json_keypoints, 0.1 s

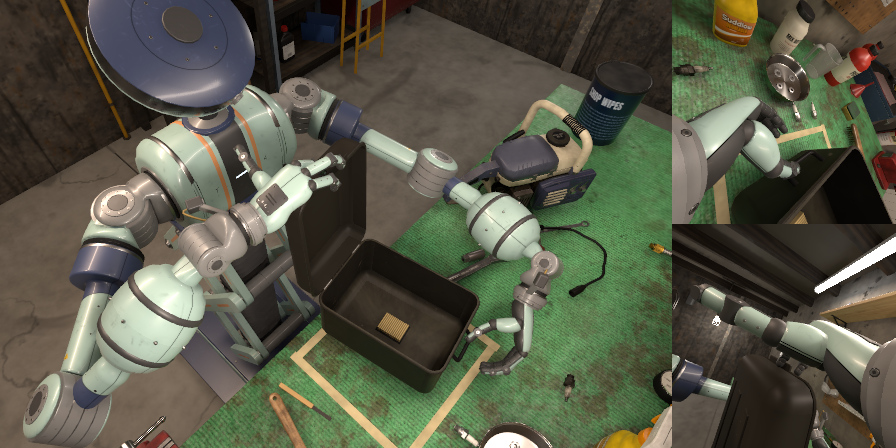R 339 6 425, -3 81 -58, 26 57 78, 43, tips 123 19 41, 21 60 126, 4 94 125, -13 61 122. L 681 107 91, -49 -78 -39, -82 26 51, 52, tips 16 -13 124, 21 -80 125, 4 -80 125, -12 -81 122. Camera 716 -354 987, -42 45 -79, 73 68 0
{"right": {"points": [342.9, -91.5, 494.7, 330.6, -11.8, 400.4, 346.9, 24.0, 449.6], "thumb": [123.3, 18.7, 41.1], "index": [21.4, 59.5, 125.6], "middle": [4.0, 93.8, 125.4], "ring": [-12.8, 60.6, 121.6]}, "left": {"points": [739.7, 200.3, 138.4, 651.7, 115.9, 109.7, 710.5, 97.6, 72.9], "thumb": [16.2, -13.4, 124.4], "index": [20.9, -80.1, 125.4], "middle": [4.1, -80.4, 125.1], "ring": [-12.4, -81.1, 121.6]}}

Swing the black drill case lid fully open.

{"right": {"points": [312.5, -93.3, 492.6, 309.0, -14.4, 396.9, 320.8, 21.8, 447.1], "thumb": [123.4, 18.4, 41.7], "index": [20.4, 59.5, 125.6], "middle": [3.9, 94.3, 125.3], "ring": [-13.0, 60.9, 121.4]}, "left": {"points": [739.4, 204.3, 131.1, 657.3, 118.5, 97.7, 704.4, 103.8, 68.7], "thumb": [0.8, -18.2, 122.3], "index": [20.9, -80.3, 125.4], "middle": [4.1, -80.0, 125.3], "ring": [-12.4, -81.3, 121.6]}}
